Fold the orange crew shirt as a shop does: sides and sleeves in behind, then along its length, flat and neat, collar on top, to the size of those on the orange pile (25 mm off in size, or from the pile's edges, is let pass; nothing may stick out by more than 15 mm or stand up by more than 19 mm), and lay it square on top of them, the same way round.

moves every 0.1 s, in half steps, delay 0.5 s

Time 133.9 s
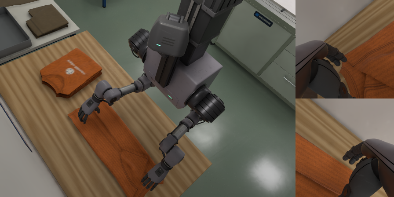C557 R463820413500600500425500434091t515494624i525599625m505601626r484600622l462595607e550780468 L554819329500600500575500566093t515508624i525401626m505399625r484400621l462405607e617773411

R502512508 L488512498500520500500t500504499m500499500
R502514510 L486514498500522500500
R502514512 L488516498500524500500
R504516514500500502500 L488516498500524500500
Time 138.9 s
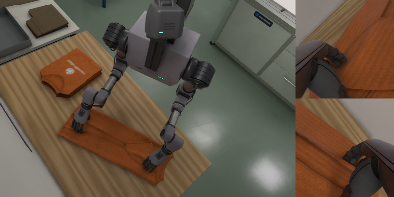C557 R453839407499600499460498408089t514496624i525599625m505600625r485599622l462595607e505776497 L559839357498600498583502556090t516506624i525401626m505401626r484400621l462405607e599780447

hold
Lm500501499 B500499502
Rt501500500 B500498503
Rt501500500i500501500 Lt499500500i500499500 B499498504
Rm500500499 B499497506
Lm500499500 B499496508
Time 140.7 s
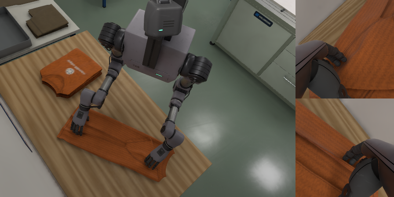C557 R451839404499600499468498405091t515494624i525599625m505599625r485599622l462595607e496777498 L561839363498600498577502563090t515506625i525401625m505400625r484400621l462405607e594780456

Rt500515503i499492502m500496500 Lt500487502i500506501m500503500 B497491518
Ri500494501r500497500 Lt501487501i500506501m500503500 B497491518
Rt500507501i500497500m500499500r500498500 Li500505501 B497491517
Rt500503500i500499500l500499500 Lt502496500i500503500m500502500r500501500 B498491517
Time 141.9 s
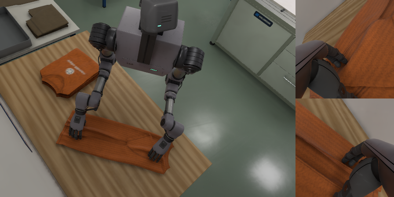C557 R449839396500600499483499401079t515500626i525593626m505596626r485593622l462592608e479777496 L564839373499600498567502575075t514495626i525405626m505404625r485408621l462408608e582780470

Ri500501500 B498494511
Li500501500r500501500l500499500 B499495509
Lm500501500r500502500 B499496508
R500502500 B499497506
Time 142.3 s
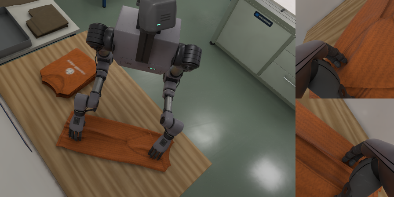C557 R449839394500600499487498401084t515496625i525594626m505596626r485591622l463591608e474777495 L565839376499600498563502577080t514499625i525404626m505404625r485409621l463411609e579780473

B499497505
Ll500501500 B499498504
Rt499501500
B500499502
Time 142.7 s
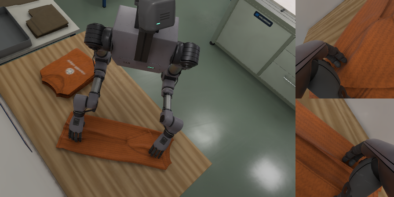C557 R449839393500600498490498401086t516495625i525595626m505596626r485591622l463591608e472777495 L565839378499600498561502579082t515500625i525404625m505404625r485409621l463410609e577780475

B500497506
B498492515
B496486526
B495480537
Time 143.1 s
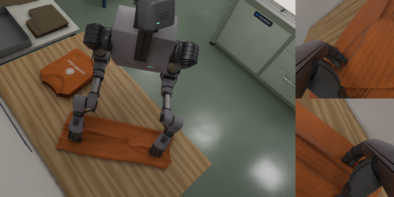C557 R449839393500600498491498400086t516495625i525595626m505596626r485591622l463591608e470777495 L565839379499600498560502580081t515501624i525404625m505404625r485410621l463411609e575780477

Rm500501500 B494475547
B493470557
B492467563
B492463570
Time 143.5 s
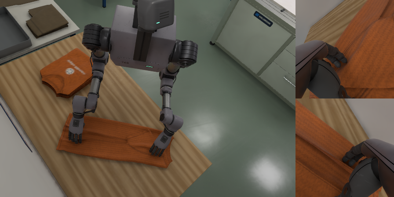C557 R449839390500600498496498400086t515495625i525595626m505596626r485591622l463591608e465777493 L566839382499600498557502582081t515501624i525404625m505404625r485410621l463411609e571780480

B492461574
B492460576
B491459578
Rt500501500 B491459577
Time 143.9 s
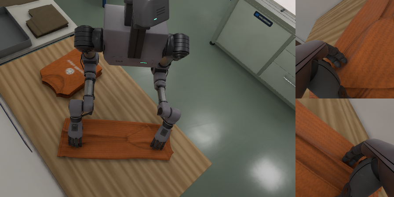C557 R449839384500600498509498400086t515495625i525595626m505597626r485591622l463591608e454777489 L566839392499600498545502589081t515501624i525404625m505404625r485410621l463411609e560780488

B492459576
B492461573
B492465567
B493468561
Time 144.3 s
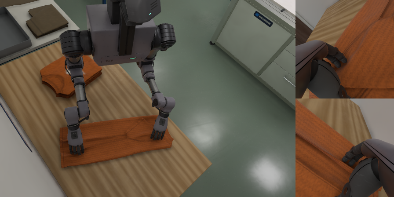C557 R452839372500600498535499406086t515495625i525595626m505597626r485591622l463591608e427777473 L563839410500600497520503598081t515501624i525404625m505404625r485410621l463411609e530780502

B494472553
B494477545
B495482536
B497487524
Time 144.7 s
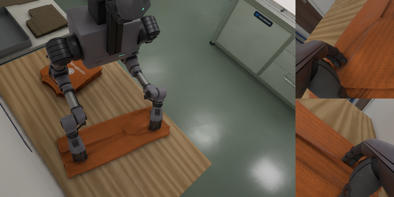C557 R456839363500600498555498416086t515494624i525595626m505597626r485591622l463591608e410777456 L556839424500600497498503600081t515501624i525404625m505404625r485410621l463411609e503780507

B498493513
hold
Li500501500
hold
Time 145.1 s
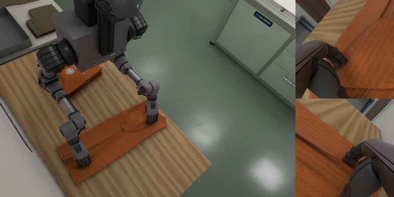C557 R460839357501600499566499425087t515494624i525595626m505597626r485591622l463591608e401777443 L550839432501600497484503599081t515501624i525404625m505404625r485410621l463411609e487780507

hold
Lt500499500m500501500
hold
hold
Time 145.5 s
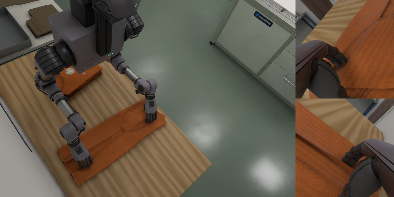C557 R461839357501600499568498426087t515495624i525595626m505597626r485591622l463591608e400777441 L549839433501600498482502598081t515501624i525404625m505404625r485410621l463411609e484780507

R500500500i500501500r500501500 L500500500t500501500r500499501
Rt500498500i500504500m500503500r500505500l499504498 Lt500505500i500496500m500496500r499494501l499496499
R500500500t500496500i501507500m500506500r499509500l498508496 Lt500510499i500495500m500491500r499490500l498491496
Rt500495499i501507499m500507500r499509500l498509496 Lt500510499i501494500m500490500r499486500l497488495
Rt501496499r499508500l499505498 Lt500509498i501494500m500491500r499489499l498492496
Rm500504499l500502499 Li501493498
Rr500503500l500501500 Lt500504499m500496500l499497498
Lt500501499i500496498
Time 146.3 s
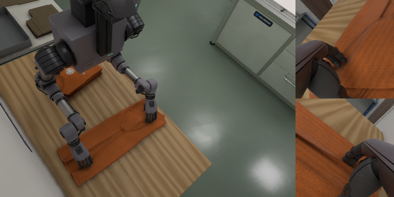C557 R461839357501600499568498426092t514493624i525600626m505600626r485596622l462594607e400777441 L549839433501600498482502598089t515505624i525401625m505401625r485405622l462406607e484780507

Rt500499500m500499500 Lt500499500m500499499
hold
R500498500 Lt500498501i501495498m500501500
Li501494498m500502500
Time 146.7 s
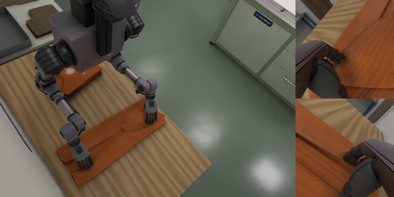C557 R461839357501600499568498426096t515489624i526604625m505605625r484604622l461599605e400777441 L549839433501600498482502598096t515514622i526396625m505392626r484394621l461400604e484780507

Rt500501500
L500500500i500498499
Li500502500
Li500503501
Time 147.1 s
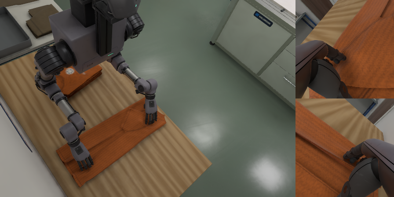C557 R461838357501600499568498426096t515488623i526604625m505605625r484604622l461601604e400777441 L549839433501600498482502598096t515513622i526396625m505391625r484394621l461401605e484780507

hold
hold
Li500497499
hold
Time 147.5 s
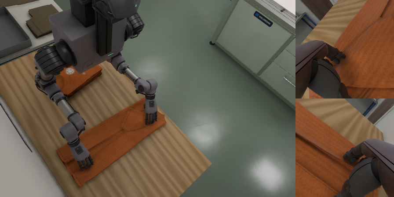C557 R461838357501600499568498426096t515489623i526604625m505605625r484604622l461601604e400776441 L549839433501600498482502598096t515513623i526395624m505393625r484394621l461401605e484780507

Li500496498
Li500498499
hold
Li500498499
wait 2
R502486498 L502486498i500495498
R504470496 L504470496
R506458494 L506458494i500496498
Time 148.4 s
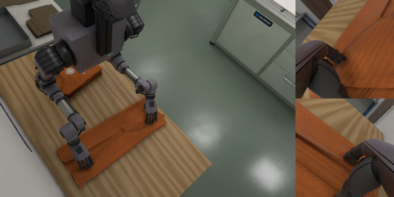C557 R461838357501600499568498426096t515489623i526604625m505605625r484604622l461601604e400776441 L549839433501600498482502598096t515513623i526398625m505393625r484394621l461401605e484780507

R506452492 L506452494
R506450492 L506450492i500497499
R508452492 L506450492
R508456492 L506456492
R506464494 L506464494
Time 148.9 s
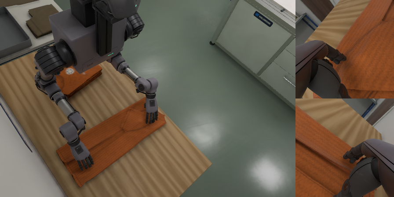C557 R461833356501600499568498426096t515489623i526604625m505605625r484604622l461601604e400777441 L550833433501600498482502598096t515513623i526397625m505393625r484394621l461401605e484780506

R502480498 L504480498
hold
hold
hold
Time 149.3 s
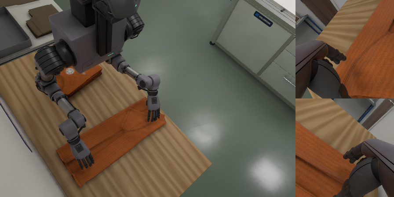C557 R463822354501600499568498426096t515489623i526604625m505605625r484604622l461601604e401778439 L551823431501600498482502598096t515513623i526396625m505393625r484394621l461401605e484781503

hold
hold
B500501498
B500503494
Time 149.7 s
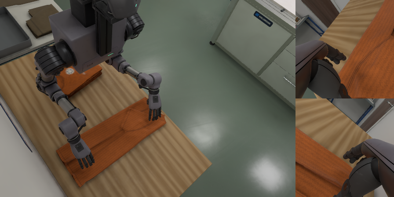C557 R463820354501600499568498426096t515489623i526604625m505605625r484604622l461601604e401778439 L552820431501600498482502598096t515513623i526396625m505393625r484394621l461401605e485781502

L500500500 B501506488
B501509481
B501513474
B501516467
B502518461
B503521456
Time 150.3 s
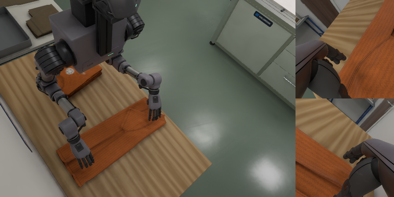C557 R463820354501600499567498426096t515489623i526604625m505605625r484604622l461601604e401778439 L552820430501600498483502598096t515513623i526396625m505393625r484394621l461401605e485781502

B503524451
B503527444
B504528440
B504531434
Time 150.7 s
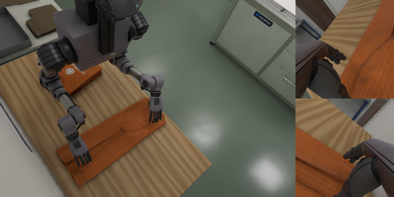C557 R458820358501600499560498420096t515489623i526604625m505605625r484604622l461601604e406778450 L554820426501600498492502600096t515513623i526396625m505393625r484394621l461401605e496781504

B504532432
B505534429
B506536424
B506538422
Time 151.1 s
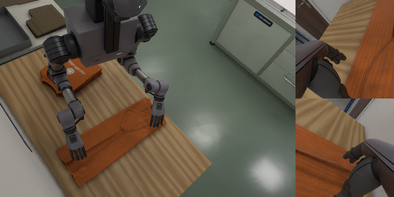C557 R452820366501600499547498412096t515489623i526604625m505605625r484604622l461601604e415778466 L557820418500600498507502600096t515513623i526396625m505393625r484394621l461401605e513781503

B505538420
B506539417
B506539417
B506541415
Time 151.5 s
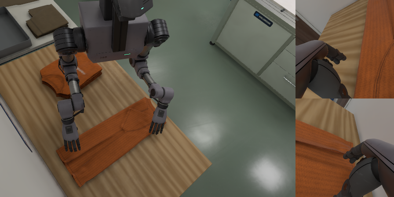C557 R445820378501600498527498404096t515489623i526604625m505605625r484604622l461601604e430778484 L559820406500600498528502596096t515513623i526396625m505393625r484394621l461401605e534781499

B506540415
B506540416
B506539417
B506539418
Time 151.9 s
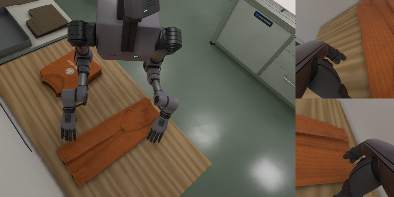C557 R440820393500600498503498400096t515489623i526604625m505605625r484604622l461601604e452778499 L558820393499600498551502586096t515513623i526396625m505393625r484394621l461401605e557781488

B506537421
B505536424
B505535426
B505534430
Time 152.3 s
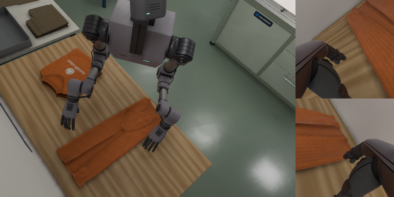C557 R440820407500600498480498402096t515489623i526604625m505605625r484604622l461601604e472778507 L554820381499600498569502572096t515513623i526396625m505393625r484394621l461401605e572781477

B504531435
B503528440
B503526444
B503525448
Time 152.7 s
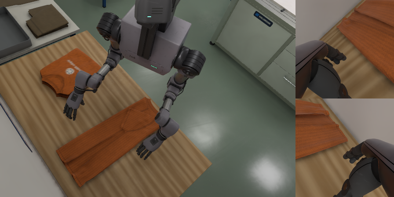C557 R443820424499600498454498411096t515489623i526604625m505605625r484604622l461601604e504778512 L546820368498600499586502551096t515513623i526396625m505393625r484394621l461401605e591781453

B503523453
B502519460
B502516466
B501513473
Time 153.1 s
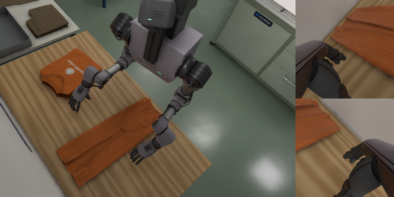C557 R448820434499600498440498420096t515489623i526604625m505605625r484604622l461601604e520778511 L539820361498600499593502536096t515513623i526396625m505393625r484394621l461401605e597781440

B501510479
B501507485
B500504492
hold
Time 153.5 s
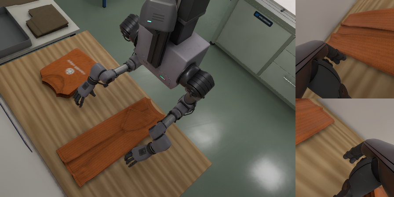C557 R453820443499600499428498431096t515489623i526604625m505605625r484604622l461601604e538778507 L532820356498600499598502520096t515513623i526396625m505393625r484394621l461401605e602781423

hold
hold
hold
hold
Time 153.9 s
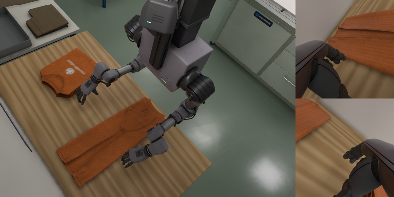C557 R456820446499600499424498435096t515489623i526604625m505605625r484604622l461601604e543778505 L529820354498600499599502515096t515513623i526396625m505393625r484394621l461401605e603781419

hold
hold
L502502496498498500500
L506504490496496498500
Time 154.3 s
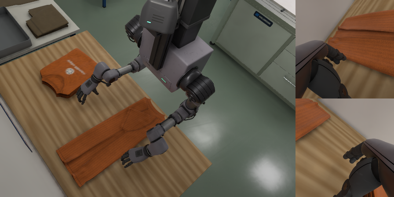C557 R456820446499600499424498435096t515489623i526604625m505605625r484604622l461601604e543778505 L529820355498600499599502514096t515513623i526396625m505393625r484394621l461401605e603781419

L510506484494492494500
L514508474490488494500
L518510468486486492500
L526510462482484490500
L527508458478482488500
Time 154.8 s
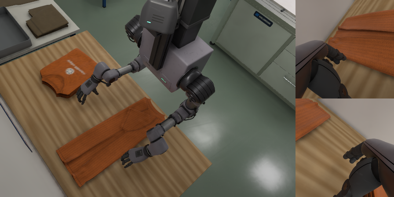C557 R456820446499600499424498435096t515489623i526604625m505605625r484604622l461601604e543778505 L529820354498600499599502515096t515513623i526396625m505393625r484394621l461401605e603781419

L531506454474482488500
L535502450470482486500
L537494446466482486500
L533488444462484486500
